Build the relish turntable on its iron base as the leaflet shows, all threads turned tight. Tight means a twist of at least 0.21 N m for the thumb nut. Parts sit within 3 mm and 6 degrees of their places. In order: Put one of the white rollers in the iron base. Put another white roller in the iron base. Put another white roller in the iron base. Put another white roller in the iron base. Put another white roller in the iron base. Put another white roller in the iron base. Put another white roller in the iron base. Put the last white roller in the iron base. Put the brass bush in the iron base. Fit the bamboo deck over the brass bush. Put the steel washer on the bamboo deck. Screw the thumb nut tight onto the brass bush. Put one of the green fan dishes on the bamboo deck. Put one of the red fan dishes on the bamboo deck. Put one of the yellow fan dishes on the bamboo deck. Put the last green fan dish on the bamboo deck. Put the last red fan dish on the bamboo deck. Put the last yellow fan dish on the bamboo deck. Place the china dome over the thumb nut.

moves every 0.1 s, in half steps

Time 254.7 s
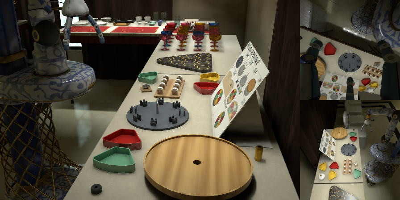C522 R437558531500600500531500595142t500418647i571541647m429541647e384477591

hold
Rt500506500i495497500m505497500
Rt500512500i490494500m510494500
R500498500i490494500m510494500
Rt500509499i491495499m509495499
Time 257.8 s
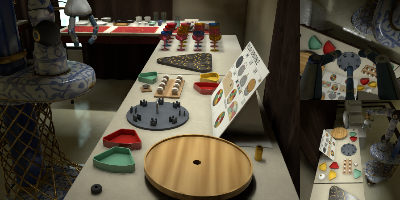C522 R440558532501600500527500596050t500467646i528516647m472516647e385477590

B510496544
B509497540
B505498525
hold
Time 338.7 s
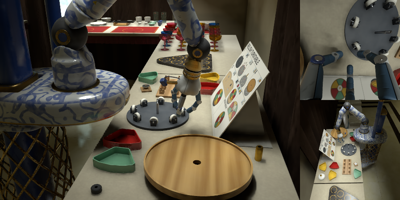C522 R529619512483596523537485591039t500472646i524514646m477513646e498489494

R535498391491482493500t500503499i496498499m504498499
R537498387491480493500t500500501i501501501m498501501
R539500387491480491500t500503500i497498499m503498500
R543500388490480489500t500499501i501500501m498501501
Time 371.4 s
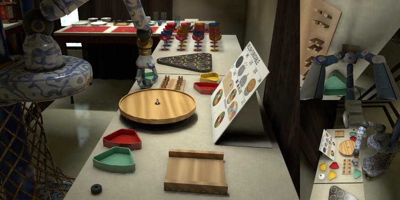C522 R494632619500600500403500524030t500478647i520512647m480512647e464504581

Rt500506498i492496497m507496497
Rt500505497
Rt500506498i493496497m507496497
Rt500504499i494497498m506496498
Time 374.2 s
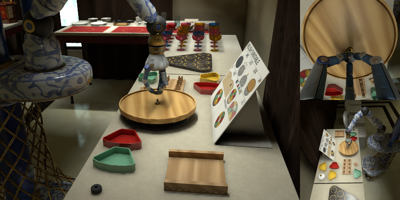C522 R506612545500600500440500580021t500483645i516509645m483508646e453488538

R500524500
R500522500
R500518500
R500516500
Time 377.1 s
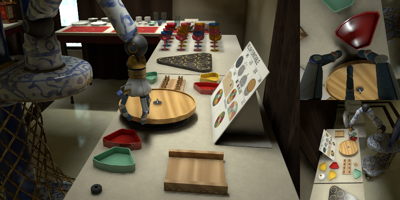C522 R488619497500600501459499591047t500469647i527516647m473516647e443490515

R458514391498514500500e476518451
R460514389498514500500e476522451
R460514389500514500500e473526448
R460514389500514500500
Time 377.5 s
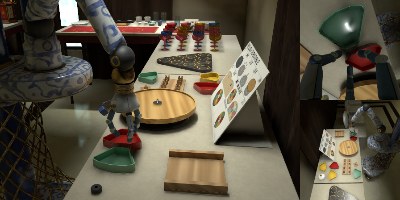C522 R478622473500600501469499595047t500469647i527516647m473516647e437495503

R460514389498514500500
R460514391498516500500
R460514391498516498500
R460514389498514498500
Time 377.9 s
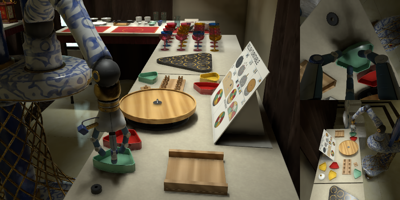C522 R471625452500600501478499598047t500469647i527516647m473515647e430504492

R461512393498514500500
R464512400498512500500
R471510422498510500500
R479508445498508500500
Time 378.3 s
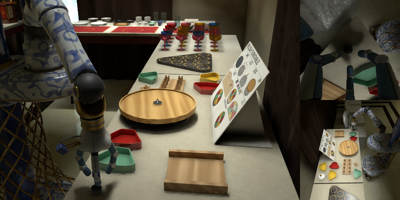C522 R462628430500600501488499599047t500469647i527516647m473515647e425515483

R489504471
hold
hold
hold
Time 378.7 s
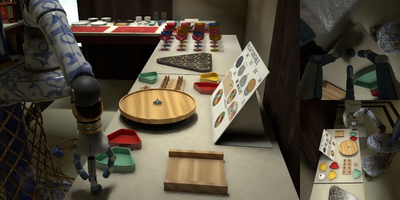C522 R461628427500600500489500599047t500469647i527516647m473515647e425517482

hold
hold
R502500500
hold
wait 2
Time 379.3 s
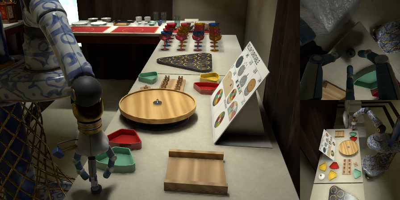C522 R461628427500600500489500599047t500469647i527516647m473515647e425518482

R500516502
R499532504
R498536502
R498532502
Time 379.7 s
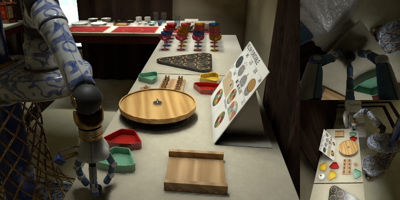C522 R461634428500600500489500599047t500469647i527516647m473515647e425521481

R500520502
hold
hold
Rt500503500i497499500m503499500
Rt500508500i493496500m508496500
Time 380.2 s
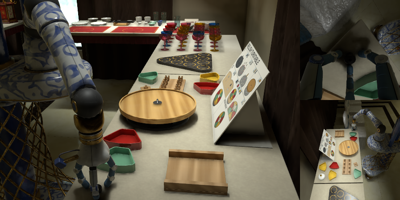C522 R461636428500600500489500599047t500469647i527516647m473515647e426522481

Rt500512500i490494500m511494500
Rt500511500i490494500m510494500
Rt500503499i495497498m505497498
Rt500506497i491494495m509495495
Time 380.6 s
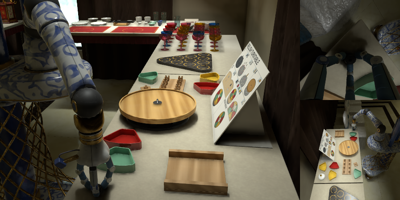C522 R461636428500600500489500599027t500479647i519511647m482511647e426522481

Rt500510495i486492492m514492492
Ri487493494m513493494
hold
hold
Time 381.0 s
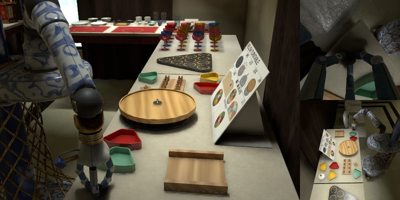C522 R461636428500600500489500599024t500480646i518510646m483510646e426522481

R504478512500496500500
R508458527500490500500m511493494
R522452559500480500500
R534458590502468500500
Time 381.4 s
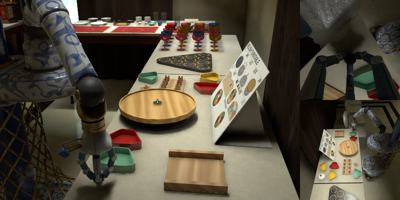C522 R462630432500600499484501599024t500480646i518510646m483510646e426514484

R539468605502462500500
R542476611500460500500
R542480613500460500500
R543480615502460502500
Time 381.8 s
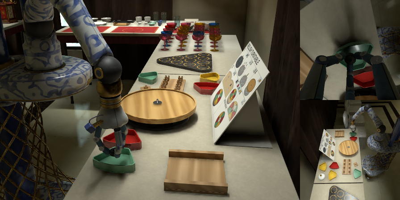C522 R472624455500600499457501590024t500480646i518510646m483510646e430501494

R540482613502460502500e528464548
R542482613502460500500e530468550
R542482613502460500500
R542482613502460500500
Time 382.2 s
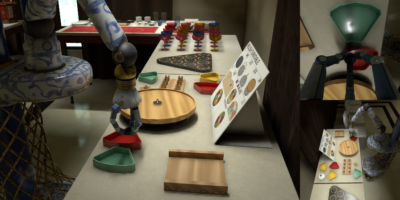C522 R482620483500600499429501570024t500480646i518510646m483510646e436493504

R542484613502460500500
R542484613500460500500
R540484611500460502500
R540482611502460502500
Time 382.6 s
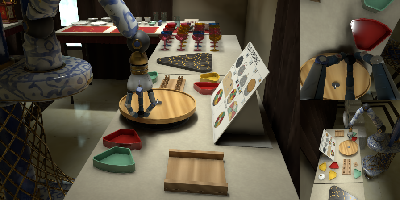C522 R491617504500600499413501549024t500480646i518510646m483510646e442490515

R542482613502460500500
R542482611500460500500
R542484609500460500500
R539484603502464500500
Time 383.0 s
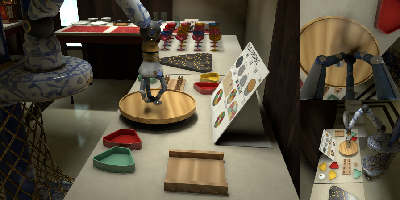C522 R501612531500600499401500517024t500480646i518510646m483510646e448489524

R529488582502472500500
R521492557502480500500
R511496529502488500500
R503498508
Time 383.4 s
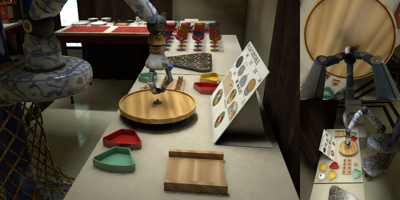C522 R506611545500600500400500501024t500480646i518510646m483510646e452490529

hold
hold
R500508500t500512494i485492492m514491493
R500518500t500518491i477487487m521487488
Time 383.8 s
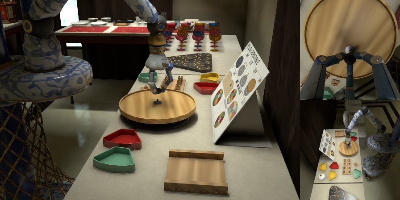C522 R507611545500600500400500500024t500480646i518510646m483510646e452490529

R500522500t500519490i477487486m522486486
R500522500i477486486
R498520500i477487486
R500514498
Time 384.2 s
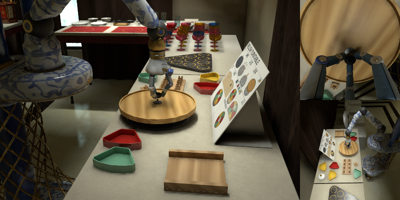C522 R506616545500600500400500500023t500481645i517510646m483509646e454493529

R500510500
R500508500
R500510500
R500510500
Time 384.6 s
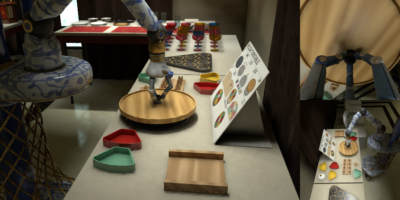C522 R506618545500600500400500501023t500481645i517510646m483509646e456494529

R500508500
R500508500
R500506500
hold
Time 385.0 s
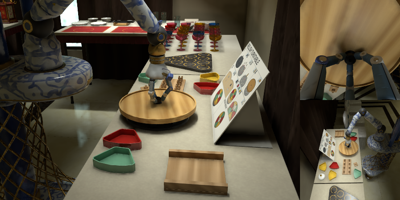C522 R506620545500600500400500501023t500481645i517510646m483509646e456495529

hold
R500500500500546500500
R500500500500594500500e505486542
R500500500498610500500
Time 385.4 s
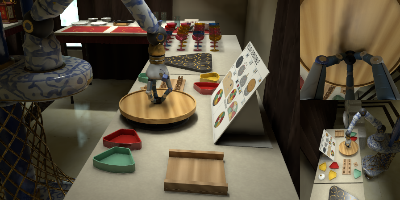C522 R506620545500600501406500534023t500481645i517510646m483510646e457494533

R500500500498610500500
R500500500500612500500
R500500500500612500500
R500500500500610500500
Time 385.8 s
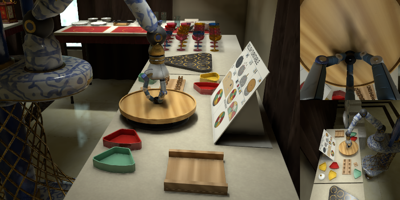C522 R506620545500600500462500593023t500481645i517510646m483510646e458492541

R500500500500610500500
R500500500500610502500
R500500500498610502500
R500500500498612500500
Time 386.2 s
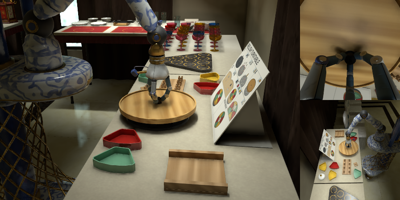C522 R506620545500600500543500590023t500481645i517510646m483510646e459492549

R500500500500612500500
R500500500500610500500
R500500500498610500500
R500500500498610500500e505506546
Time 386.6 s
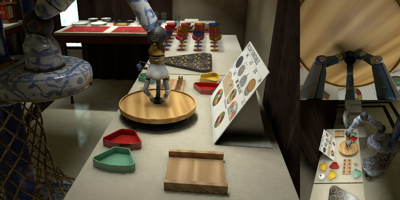C522 R506620545500600500592500538023t500481645i517510646m484510646e460492557

R500500500500610500500
R500502500500610500500
R500500500500610500500
R500500500498610500500
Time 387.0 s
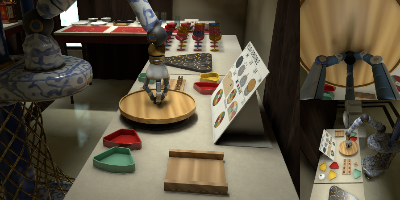C522 R506620545500600500586500448023t500481645i517510646m483509646e460494566

R500502500498610500500
R500500498500610500500e501518544
R500500498500610500500
R500502498498612500500
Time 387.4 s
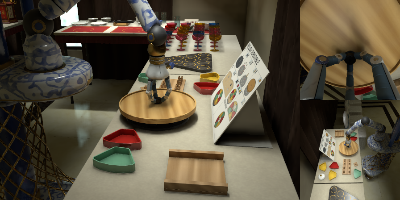C522 R506620545500600500519501402023t500481645i517509646m483509646e461497575

R500502498498612500500
R500500498498610500500
R500502498498602500500
R500500498500564500500
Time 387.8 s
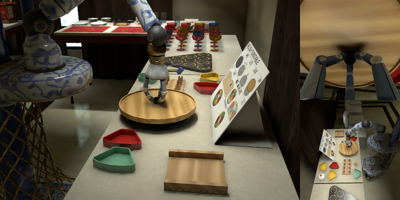C522 R506620545500600500450500414023t500481645i517509646m483509646e461501583

R500500498500524500500
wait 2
Rt500514493i483490490m517490490
Rt500505498i494496497m506496497
Rt500499500i501500500m499500500
Rt500499500i501501500m499501500
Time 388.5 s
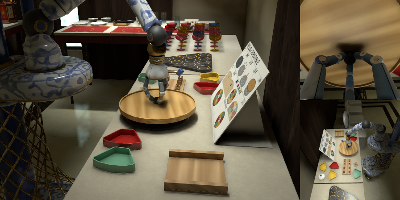C522 R506620545500600500434500425026t500479646i518510646m482510646e461502583

Rt500499500i501501500m499501500
Rt500498500i502501500m499501500
Rt500495500i505503500m495504500
Rt500493500i505503500m494505500
Rm495503500
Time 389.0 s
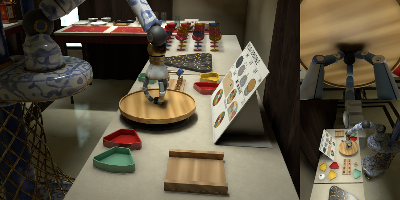C522 R506620545500600500434500425036t500474646i522512646m478513646e461502583

R500500500t500497501i503502501
R500500500500492500500
R500500500500454500500
R500500500500412500500
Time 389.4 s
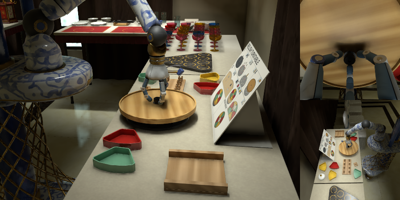C522 R506620545500600500445500416042t500471647i525514647m475514646e461501582

R500500500500394500500
R500498500502390500500
R500500500502390500500e499482466
R500500500500390500500
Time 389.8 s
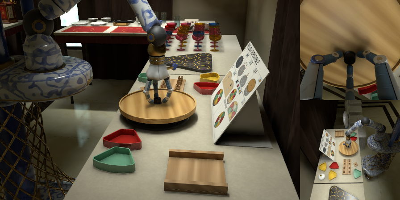C522 R506620545500600500523500403042t500471647i525514647m475514646e461497574

R500500500500390500500
R500498500502390500500
R500500500502390500500
R500500500500390500500
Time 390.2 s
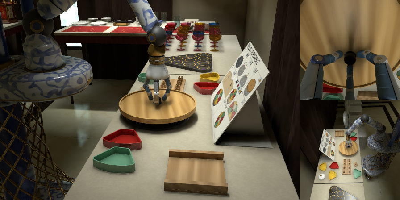C522 R506621545500600500582500443042t500471647i525514647m475514646e460494565

R498500500500392500500
R500498500500392500500
R500498500500390502500
R500500500500390502500e499498466
